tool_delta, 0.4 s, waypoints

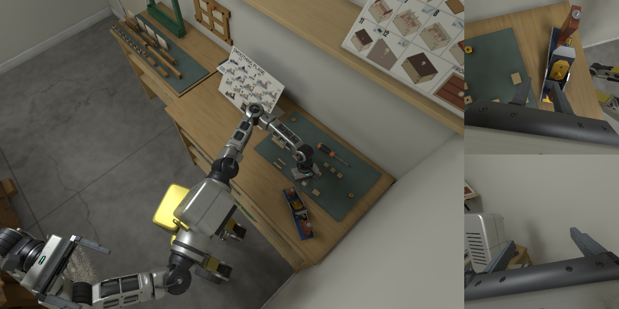R -368 638 31, 92 24 -31, -30 -7 -95, 110. L 259 1192 435, 12 90 -42, -97 3 -23, 41. Base. Camera 1321, -6 88 46, 100 7 0

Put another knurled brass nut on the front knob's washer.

L355462451499473505500 B500500500
